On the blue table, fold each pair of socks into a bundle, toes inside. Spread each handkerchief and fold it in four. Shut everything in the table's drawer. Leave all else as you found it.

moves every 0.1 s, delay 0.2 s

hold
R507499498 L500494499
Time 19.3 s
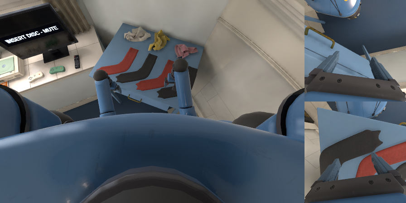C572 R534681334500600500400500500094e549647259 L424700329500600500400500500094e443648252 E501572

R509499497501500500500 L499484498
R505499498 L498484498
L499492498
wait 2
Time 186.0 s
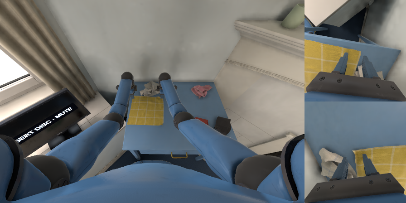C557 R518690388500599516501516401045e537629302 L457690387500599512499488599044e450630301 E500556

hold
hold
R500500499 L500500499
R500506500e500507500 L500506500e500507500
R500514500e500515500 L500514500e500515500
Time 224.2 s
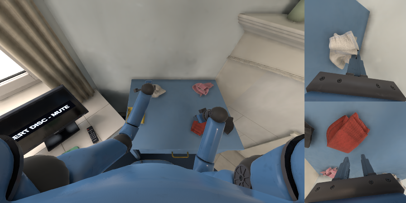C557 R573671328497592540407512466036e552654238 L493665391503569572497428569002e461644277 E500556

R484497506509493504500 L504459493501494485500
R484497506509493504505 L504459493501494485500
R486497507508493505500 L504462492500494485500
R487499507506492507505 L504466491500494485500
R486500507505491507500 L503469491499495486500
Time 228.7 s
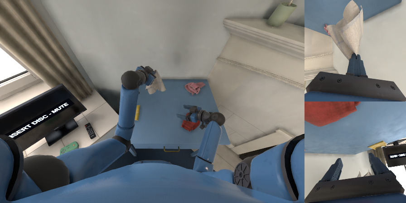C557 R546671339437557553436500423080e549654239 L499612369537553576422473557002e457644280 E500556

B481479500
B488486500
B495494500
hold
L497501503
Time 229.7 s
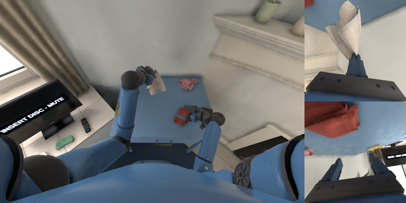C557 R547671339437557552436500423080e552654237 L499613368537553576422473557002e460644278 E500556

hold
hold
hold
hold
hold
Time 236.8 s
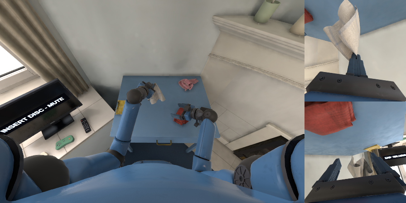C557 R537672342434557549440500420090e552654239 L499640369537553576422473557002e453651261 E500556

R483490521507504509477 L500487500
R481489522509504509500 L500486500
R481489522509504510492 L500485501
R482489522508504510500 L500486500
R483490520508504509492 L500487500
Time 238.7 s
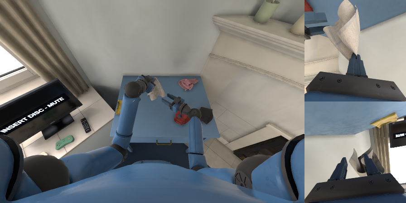C557 R520663362430521569430500429050e553654243 L499627369537553576422473557002e455649268 E500556

R488504513503500503500
R486504514503501504500
R486505514503500504497
R486505513504500503495
R489504512503500502500
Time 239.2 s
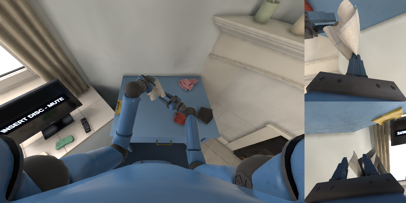C557 R514665368429514569430499428042e553654247 L499627369537553576422473557002e455649268 E500556

R491503509502500502500
R495501505
hold
hold
hold
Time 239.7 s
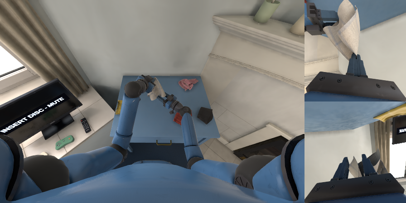C557 R509667373429509569430500428040e552653253 L499627369537553576422473557002e455649268 E500556

R500500500500500500460
R500500500
hold
hold
hold
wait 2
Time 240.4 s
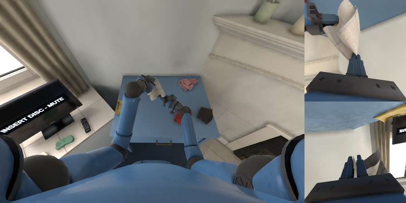C557 R509667373429509569430500428007e552653253 L499627369537553576422473557002e455649268 E500556

hold
hold
hold
hold
hold
hold
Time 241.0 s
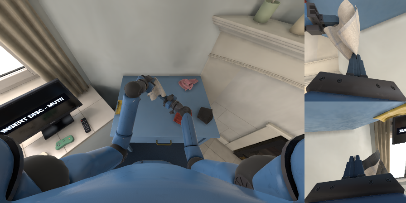C557 R509667373429509569430500428005e552653253 L499627369537553576422473557002e455649268 E500556

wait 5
R502492500498498497500 L489502498499501499500
R505485500495496494500 L478506497498503499500
R507480500493494492500 L470508497498504499500
R508478499492493491500 L467509496497504499500
R506476498492493491500 L471509496497504498500
R504474497493494491500 L477510496497504498500
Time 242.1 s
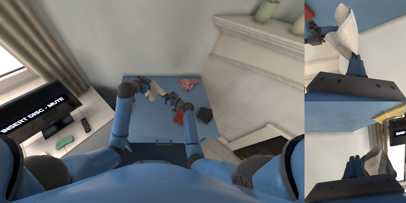C557 R511661373426518565434501425005e553653255 L491630368540554574424475560002e451650266 E500556

R502472496494493491500 L482511495498504499500
R501469495494492492500 L485511495498503499500
R500467494495492493500 L487511496498502499500
R499467494495493493500 L488511497498502499500
R499472495496494494500 L490509497498502499500
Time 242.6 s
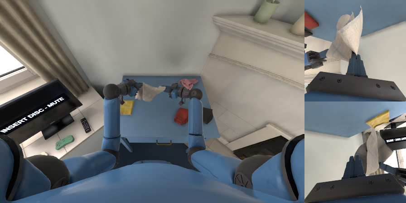C557 R514647371423539551445501417005e554650266 L478635365547556568428481566002e446651262 E500556

R499478497497495495500 L492507497498502499500
R500488498498497497500 L496504498
R500495499
hold
hold
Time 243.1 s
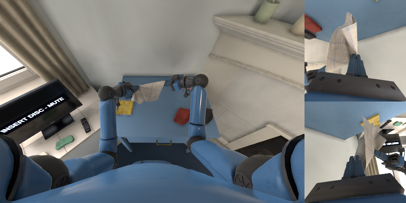C557 R514634369424550541453500412005e555646277 L474640364551557564430484569002e444652260 E500556

hold
R500500500
hold
L500500500
L500500500500500500511
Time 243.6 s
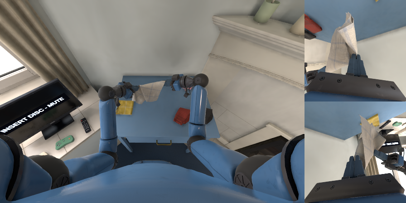C557 R513633369423550540453500412005e555646277 L474640364550558564430484569002e444652260 E500556

hold
R500499499500499500500 L500500500500500500523
hold
R500498500 L499500499500500500533
R500498500
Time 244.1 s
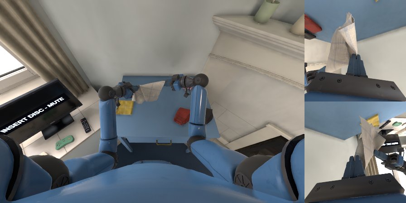C557 R513633369423550540454500411005e555646277 L474640364550558564430484569004e444652260 E500556

R500498499 L499500499501501500515
R499495498500498500500 L496502496499502498500
R498491496500496500500 L491505492497503496509
R497484495500496499500 L483509487495505495500
R496478494499495498500 L475513482494506495508
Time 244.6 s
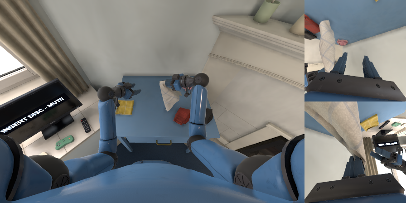C557 R513632368423550539455500411005e555646278 L473640363552557564431485570048e444652260 E500556

R495478494499495498500 L474515480495506495500
R494481494499495499500 L477518480495505495504
R495485494500496500500 L483521480496504497500
R496489495500496500500 L489523480499503499503
R496491496500497500500 L494527479500502500500
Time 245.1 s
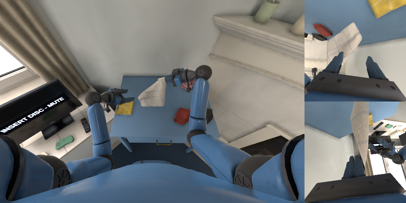C557 R511622365421552532463500407005e555642285 L461648354563557552437498578069e441653255 E500556

R496493496500497500500 L495530479500502500504
R495494496 L496530479
R495495496500498500500 L497530479500501500504
R496496496500498500500 L498527481500502500500
R497496497500498500500 L499521485
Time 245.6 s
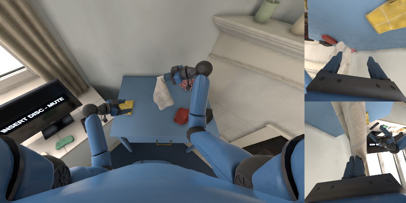C557 R509618363419552527468500405005e554640288 L457663342566557549440500580076e443654242 E500556

L500513491
hold
hold
hold
hold
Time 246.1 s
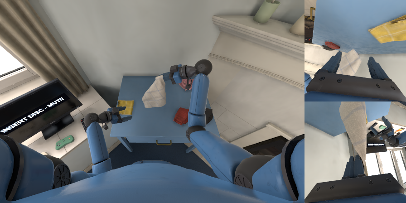C557 R507616362419552525471500404005e554640289 L456672336567556548442500581080e446654235 E500556

hold
hold
hold
hold
hold
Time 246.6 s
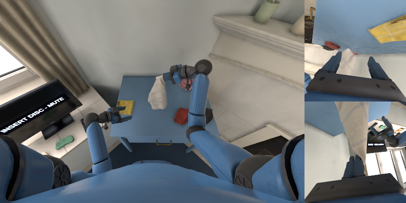C557 R507616362419552525471500404005e554640289 L456672336567557548442500581080e446654235 E500556

hold
hold
hold
hold
hold
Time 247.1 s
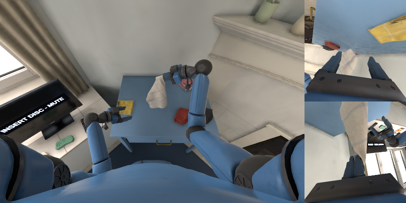C557 R507616362419552525470500404005e554640289 L456672336567557548442500581080e446654235 E500556

hold
hold
hold
hold
hold
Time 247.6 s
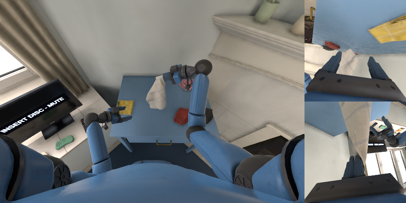C557 R507616362419552525470500404005e554640289 L456672336567557548442500581080e446654235 E500556

hold
hold
hold
hold
hold
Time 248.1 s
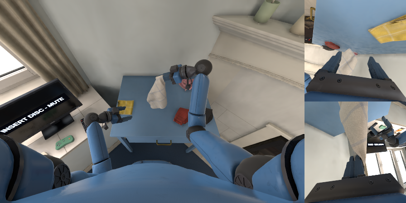C557 R507616362419552525470500404005e554640289 L456672336567557548442500581080e446654235 E500556

hold
hold
hold
hold
hold
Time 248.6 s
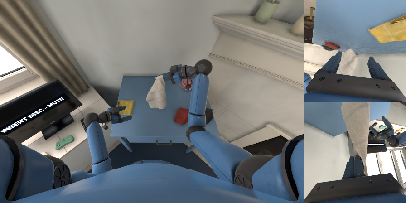C557 R507616362419552525470500404005e554640289 L456672336567557548442500581080e446654235 E500556

hold
hold
hold
hold
hold
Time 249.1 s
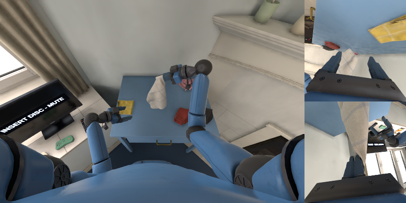C557 R507616362419552525470500404005e554640289 L456672336567557548442500581080e446654235 E500556

hold
hold
hold
hold
hold
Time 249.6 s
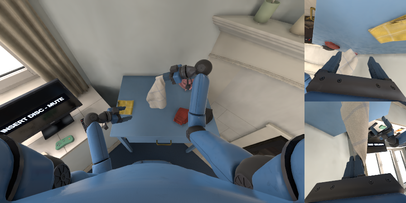C557 R507616362419552525471500404005e554640289 L456672336567557548442500581080e446654235 E500556

hold
hold
hold
hold
hold
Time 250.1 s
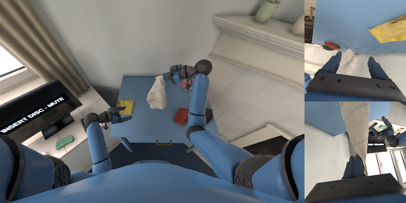C557 R507616362419552525471500404005e554640289 L456672336567557548442500581080e446654235 E500556

hold
hold
hold
hold
hold
